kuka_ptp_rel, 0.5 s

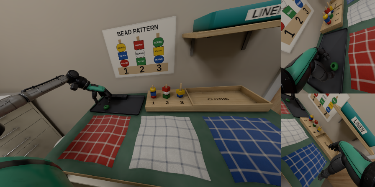R joints 99 55 -42 107 -89 92 -173, 515 -189 265, 9 0 -100, 74 67 7, 96, tips 15 -12 123, 21 106 124, 4 106 125, -13 107 122, -28 104 102. L joints 49 96 -34 79 125 -68 -55, 483 548 62, -1 0 -100, -81 59 1, 46, tips 15 -16 124, 23 -78 125, 6 -78 125, -10 -40 66, -21 -39 59. Torso joints 140. Base. Head 32 17. Camera 201 49 379, 71 50 -50, 50 -85 -14

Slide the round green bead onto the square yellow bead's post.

L: PTP_REL {A1 -1.74, A2 -0.25, A3 -4.08, A4 0.36, A5 2.27, A6 5.03, A7 -3.14}
L: GRIP(46.7)
